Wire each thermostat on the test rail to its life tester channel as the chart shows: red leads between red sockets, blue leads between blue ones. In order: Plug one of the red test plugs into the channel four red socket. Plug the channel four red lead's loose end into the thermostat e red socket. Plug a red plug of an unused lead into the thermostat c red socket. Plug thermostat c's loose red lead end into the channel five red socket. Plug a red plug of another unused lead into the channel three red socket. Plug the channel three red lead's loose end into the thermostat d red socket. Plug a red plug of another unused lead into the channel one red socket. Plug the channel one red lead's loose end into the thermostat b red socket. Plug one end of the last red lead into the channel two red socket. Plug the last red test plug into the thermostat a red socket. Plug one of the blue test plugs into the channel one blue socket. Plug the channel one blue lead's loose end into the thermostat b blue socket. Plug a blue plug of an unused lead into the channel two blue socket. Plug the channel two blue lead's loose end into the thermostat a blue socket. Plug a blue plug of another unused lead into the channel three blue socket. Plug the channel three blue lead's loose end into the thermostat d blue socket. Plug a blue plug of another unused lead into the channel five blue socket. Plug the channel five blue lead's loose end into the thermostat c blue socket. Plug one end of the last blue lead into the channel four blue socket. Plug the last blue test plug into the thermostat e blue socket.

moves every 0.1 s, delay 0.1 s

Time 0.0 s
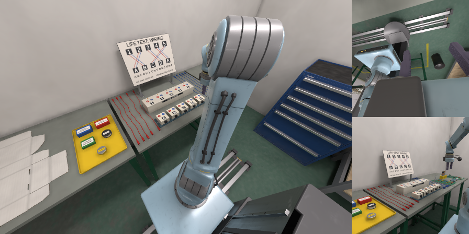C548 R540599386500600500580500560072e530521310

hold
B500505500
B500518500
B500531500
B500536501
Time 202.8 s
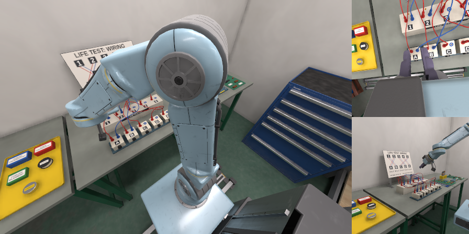C548 R417596343458570557581501559021e506519295

hold
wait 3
R501500501
hold
hold
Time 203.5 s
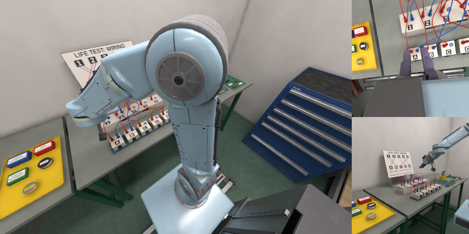C548 R417597343458570557581501559021e506519295

hold
B500498500
B500491500
B500480500
B500470500
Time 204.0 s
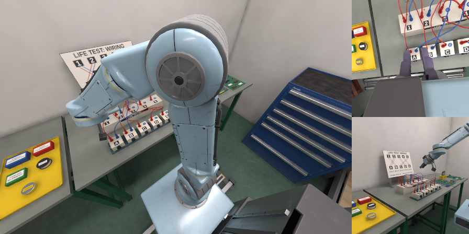C548 R417597343458570557581500559021e507519295

B500461500
B500453501
B500446501
B500440500
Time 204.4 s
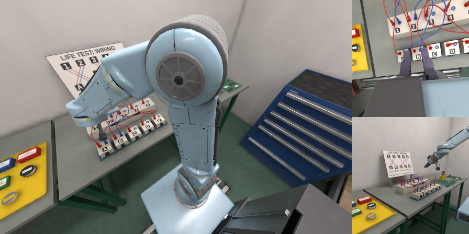C548 R417597343458570557581501559021e507519295

B500438500
B500436501
B500436501
B499437500
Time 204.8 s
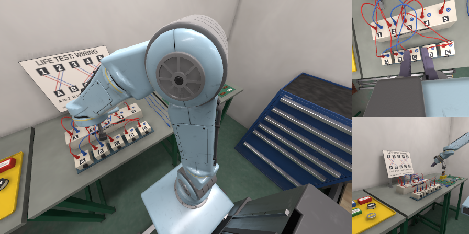C548 R417597343458570557581501559021e506519295

B499440500
B500445501
B500452501
B500458500
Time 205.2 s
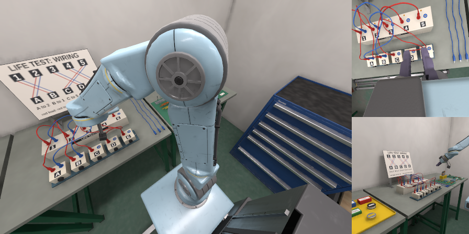C548 R417597343458570557581501559021e506519295

B500467500
B500476500
B500486500
hold
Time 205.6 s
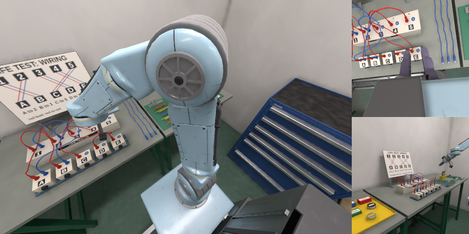C548 R417597343458570557581501559021e506519295

hold
hold
hold
hold
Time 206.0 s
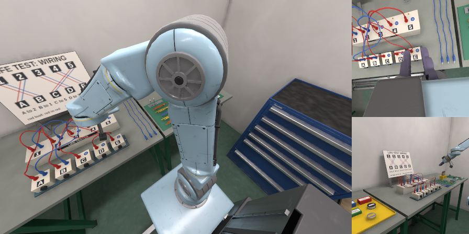C548 R417597343458570557581501559021e506519295

hold
R504505512497503497500
R509510524492506494500
R512514533487509491500
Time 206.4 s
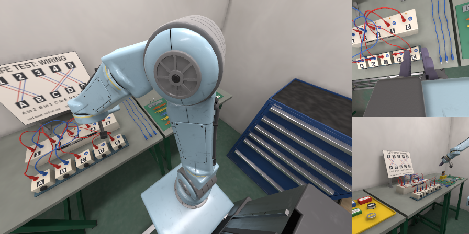C548 R419599348464575555583500555021e505520298

R514515533483511489500
R514516532478512488500
R513516529475512488500
R513516524475509488500
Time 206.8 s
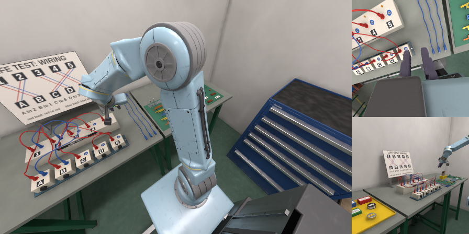C548 R425605362486593533592500540021e500524314

R515518522473507488500
R516521517473503489500
R518524511472500489500e494527549
R518526502473496489500e494529546
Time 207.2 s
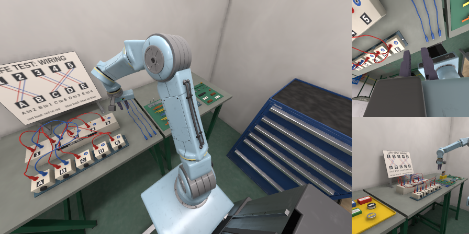C548 R432614369504600492594499535021e496534335

R518528496474493489500
R515530493475490488500
R513533494476488488500
R510536495478487488500
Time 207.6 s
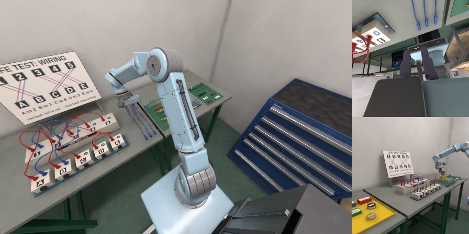C548 R439628367524587458588499548021e491549352

R508536495481488489500
R508535492486491491500
R510534490491493494500
R510527490e498514510
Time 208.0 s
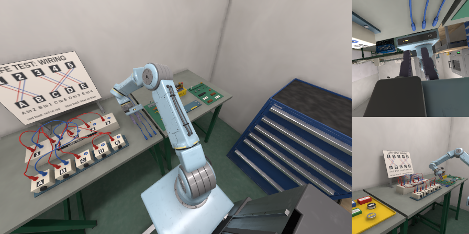C548 R443643364542572445580500561021e483563361

R508521490499499499500e503508507
R504510494
R501503498
hold
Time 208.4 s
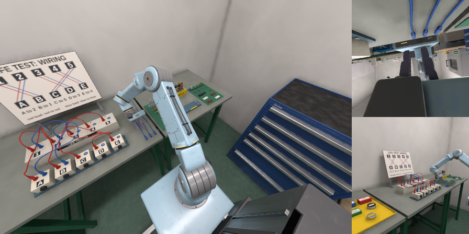C548 R445649361544571444579500561021e483565363

hold
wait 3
R499499499
hold
hold
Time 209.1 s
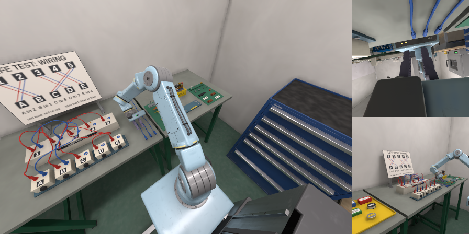C548 R445648361543571444579500561021e483565363

hold
R506508494500501500500
R512515487500502500500
R514518485501503500500
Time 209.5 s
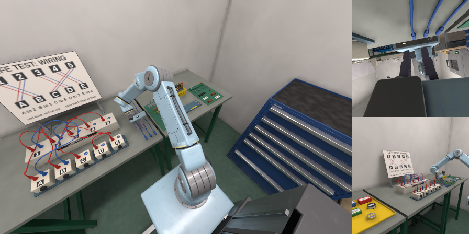C548 R447652358543571444580500560021e485565363

R513518485
R510516487500501500500
R507515490
R505512494
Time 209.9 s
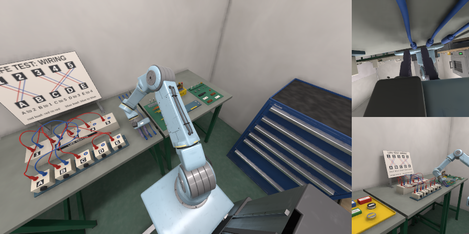C548 R452659353542571443581499558021e486566364

R504509496
R502504498
hold
hold
R500502499500500500479
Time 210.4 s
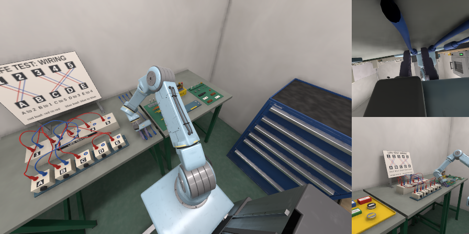C548 R453661352541571443581499558021e486566365

hold
hold
hold
hold
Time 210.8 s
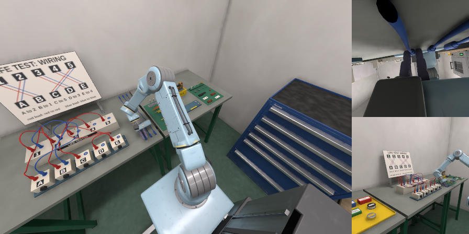C548 R453661352541571443581499558010e486566365

hold
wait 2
R502489498
R503475496
R504462495e513475487
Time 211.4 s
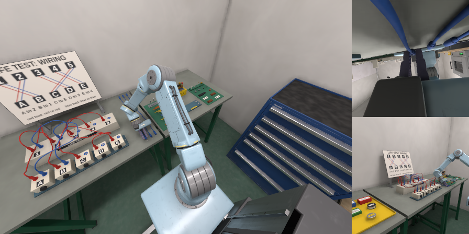C548 R453656351541571443581499558010e487562363

R503455494
R499449490
R494446484
R485450477
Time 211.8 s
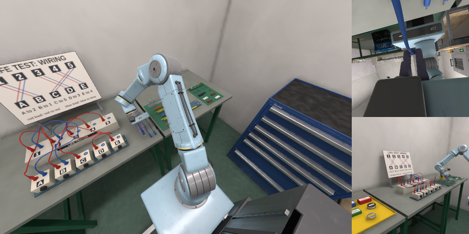C548 R453634346541572444581499558010e493548352

R477455471
R469462466e490488480
R464467464e485493484
R460470466500500500500e480497485
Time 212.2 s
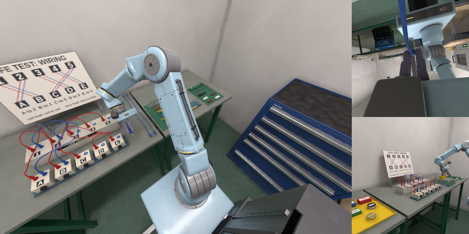C548 R440617332541571444581499558010e489542343

R457472471502500502500
R452475482507500506500
R448478493513500510500
R448483506518500514500
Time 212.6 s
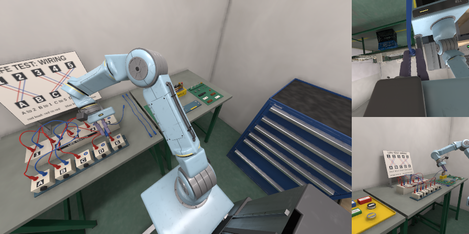C548 R420605324536580452581499559010e479542335

R448487516522500516500
R451490522524500517500
R454491523524500518500
R456491523524500519500e491499488
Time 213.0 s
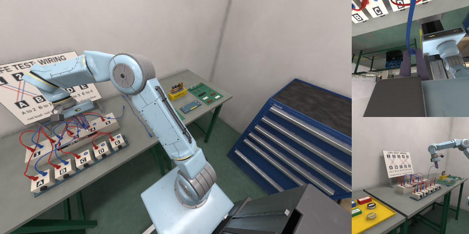C548 R398600331514597482581499559010e471542328

R457492524525500518500e492499489
R457493524525500518500
R456492524525500518500
R455493524524500518500
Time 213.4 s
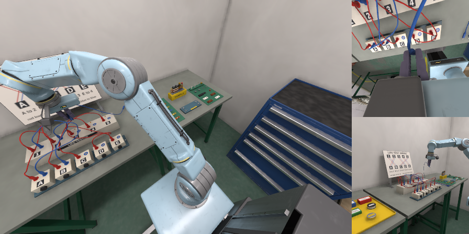C548 R379596341488598518581499559010e467542323

R454496525524500518500
R454508524524500517500
R457521522522499515500
R468538517518499513500e481517498
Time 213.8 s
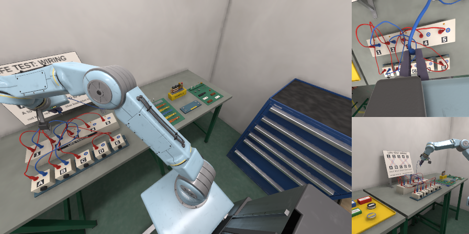C548 R360599351466580549581499558010e457547319

R483549510513500510500e485514500
R493553505
R498550501502499502500
R501543501
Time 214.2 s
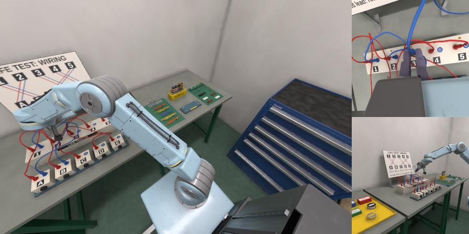C548 R355621354458570558581500559010e451554319

R501535500
R501526499
R501516500
R501508500
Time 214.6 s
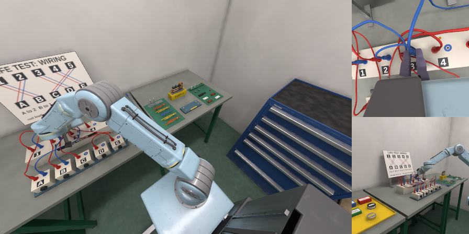C548 R355632354458570558581500559010e448557319

R500504500500500499500
hold
hold
hold
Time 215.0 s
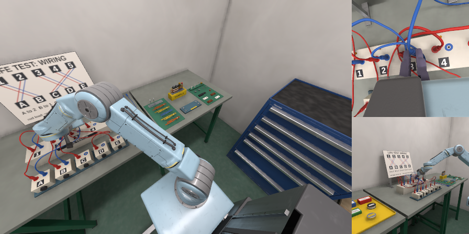C548 R355633354459570558581499559010e447558319

hold
hold
hold
R500506502500500501500
R500511503500500502500
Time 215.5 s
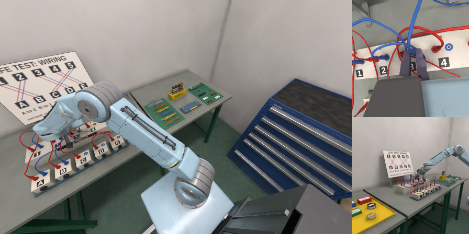C548 R355634354458570558581500559010e447558319

R500512502
R500509500
R500508500
R500507500
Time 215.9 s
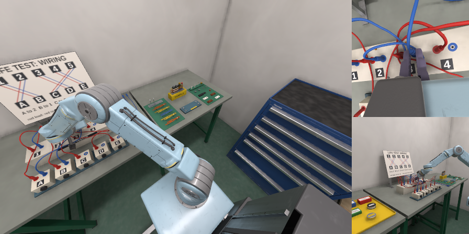C548 R355638355457569558581501559010e446560320

R500507500
R500507500
R500506500
R500505500
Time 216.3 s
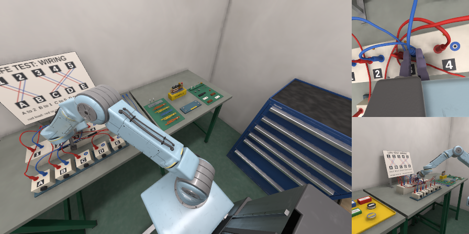C548 R355640354457569558581501559010e445561320

hold
hold
R500505500
R500508500
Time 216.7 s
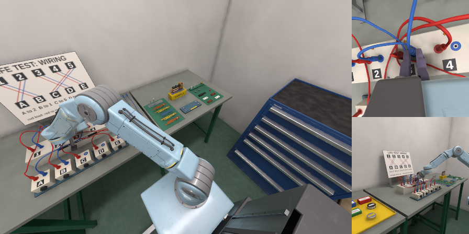C548 R355640354457569558581501559010e445561320

R500511500
R500513501
hold
R500506501
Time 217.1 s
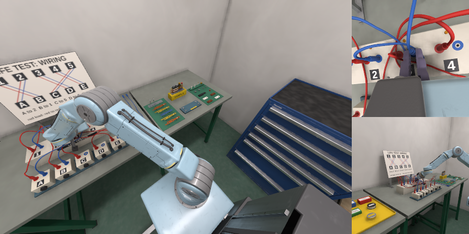C548 R355642355457568559581501559010e444562319

R500503500
R500499500
hold
hold
